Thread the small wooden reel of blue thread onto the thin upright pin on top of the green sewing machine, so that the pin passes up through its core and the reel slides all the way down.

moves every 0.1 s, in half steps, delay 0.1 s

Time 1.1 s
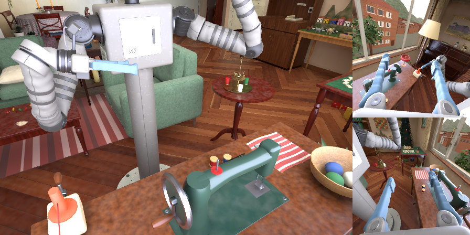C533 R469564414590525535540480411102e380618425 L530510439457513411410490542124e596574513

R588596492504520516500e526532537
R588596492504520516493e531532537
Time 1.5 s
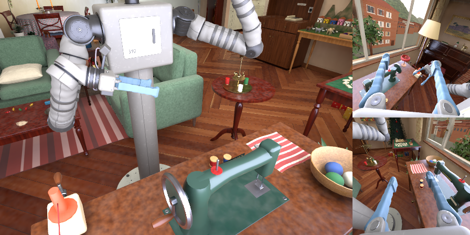C533 R485582413591532526531486406088e385623431 L530510439457513411410490542124e596574513

R588596492504520516500
R588596492504520516493e545524531
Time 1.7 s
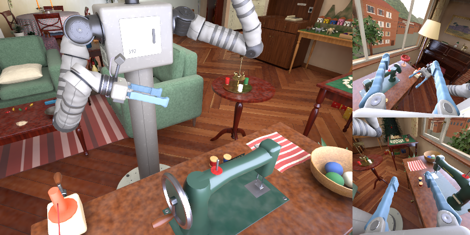C533 R493590412591536521527489404081e387626434 L530510439457513411410490542124e596574513

R588596492504520516500e551524530
R590596494505520516500e555522532
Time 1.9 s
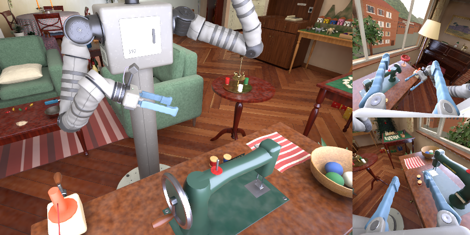C533 R501599411590540516522491403074e391628437 L530510439457513411410490542124e596574513

R588596494505520516500e556518530
R588596494504520516500e547512519
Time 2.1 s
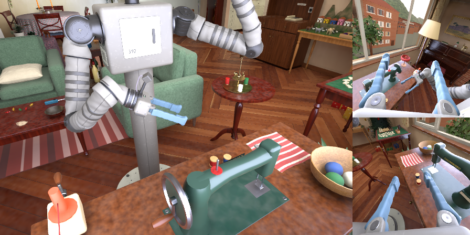C533 R509607410589544512516494402074e396630439 L530510439457513411410490542124e596574513

R588596494504520516500e540504506
R588598494504518516497e535498494
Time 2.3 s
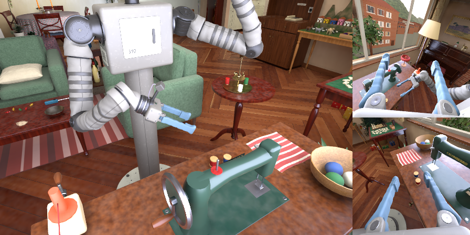C533 R517616410587548508511496401074e401631442 L530510439457513411410490542124e596574513

R588596494504518516500e540494487
R588596494504518516500e546492487
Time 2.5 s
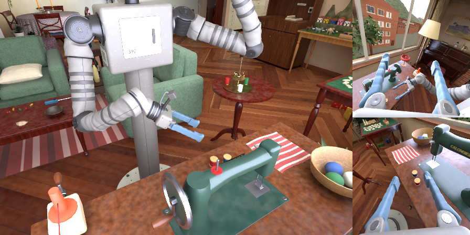C533 R525625409585552504506498400074e404631441 L530510439457513411410490542124e596574513

R579590495503516511500e542492486
R570578496e539494495
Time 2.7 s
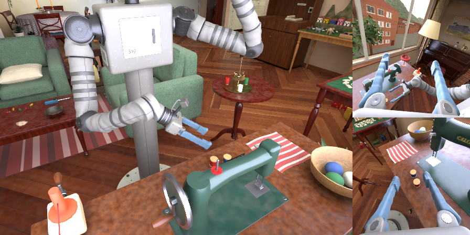C533 R533633409583556501501500400071e408630440 L530510439457513411410490542124e596574513

R554562496
R540544498
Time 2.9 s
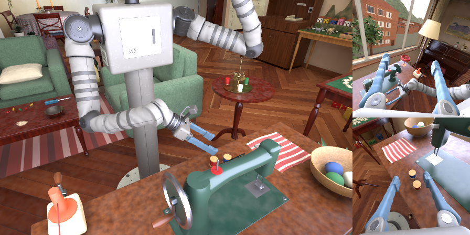C533 R539640409582557499498500400071e412630439 L530510439457513411410490542124e596574513

R524528497
hold
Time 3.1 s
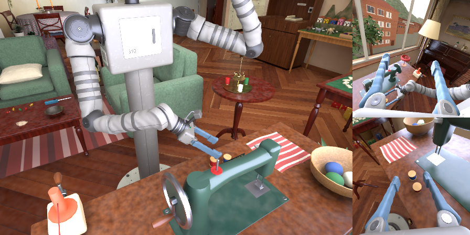C533 R543644408582557498498500400071e414630440 L530510439457513411410490542124e596574513

hold
hold
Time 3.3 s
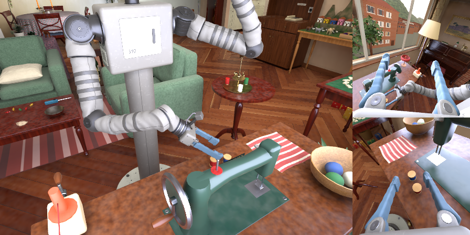C533 R543645408582557498498500400071e416630440 L530510439457513411410490542124e596574513

R502502501500500500486
R511512499500492500500
R523526499500484500500
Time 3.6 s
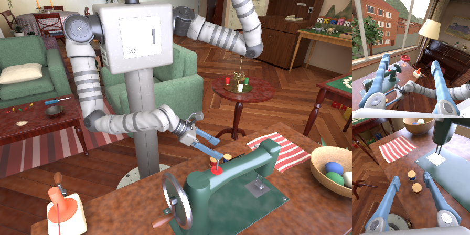C533 R544645408582557498498500400071e416630440 L530510439457513411410490542124e596574513

R537540497500476500500
R544548499500472500500
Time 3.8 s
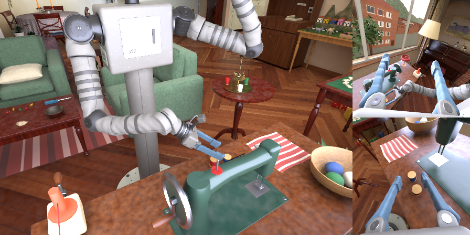C533 R546648408582557503504500400057e417629438 L530510439457513411410490542124e596574513

R542546500500476500500
R537538501500482500500
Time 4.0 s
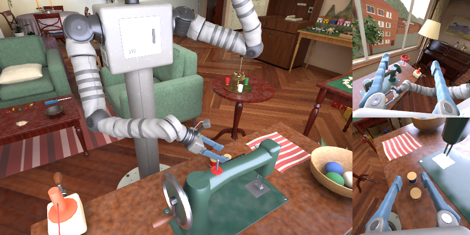C533 R550652408581557511513500401057e420627435 L530510439457513411410490542124e596574513

R526530504
R518522501
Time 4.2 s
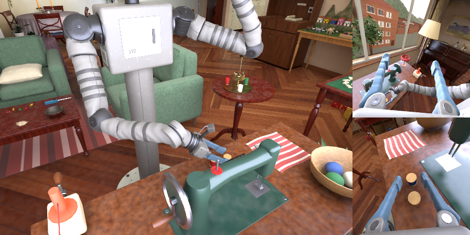C533 R553656408581557515518500402057e424625433 L530510439457513411410490542124e596574513

R510512501
R504506501
